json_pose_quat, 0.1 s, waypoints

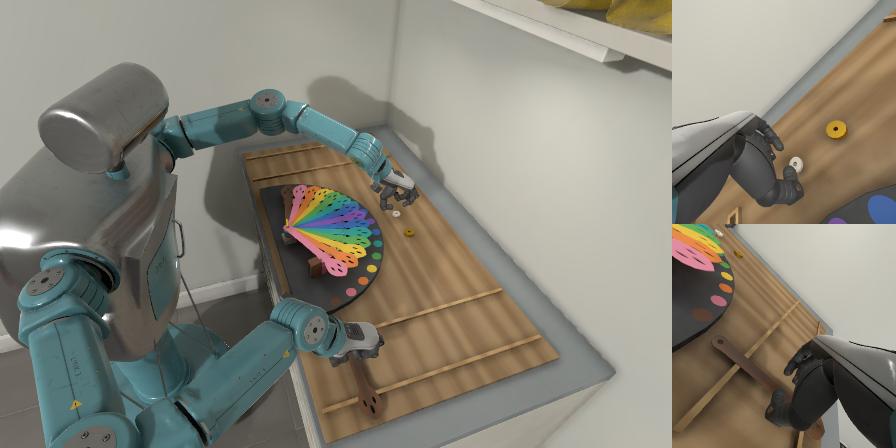R 601 -265 33, 0 0 -100, 96 27 0, 13, tips 17 27 107, 17 67 107, 6 44 74. L 762 179 40, 0 0 -100, -96 -26 0, 16, tips 18 -25 106, 17 -69 108, 6 -43 74. Base. Camera 539 -632 719, 5 74 -67, 100 -6 1
{"right": {"position": [0.601, -0.265, 0.033], "rotation": [0.002, -0.605, -0.796, -0.001], "gripper": 0.013, "thumb": [0.017, 0.027, 0.107], "index": [0.017, 0.067, 0.107], "middle": [0.006, 0.044, 0.074]}, "left": {"position": [0.762, 0.179, 0.040], "rotation": [0.000, 0.795, -0.607, -0.002], "gripper": 0.016, "thumb": [0.018, -0.025, 0.106], "index": [0.017, -0.069, 0.108], "middle": [0.006, -0.043, 0.074]}, "base": [0.000, 0.000, 0.000]}

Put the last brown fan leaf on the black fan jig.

{"right": {"position": [0.601, -0.265, 0.021], "gripper": 0.014, "index": [0.017, 0.067, 0.108]}, "left": {"rotation": [-0.002, 0.792, -0.610, -0.002], "thumb": [0.017, -0.025, 0.106]}}
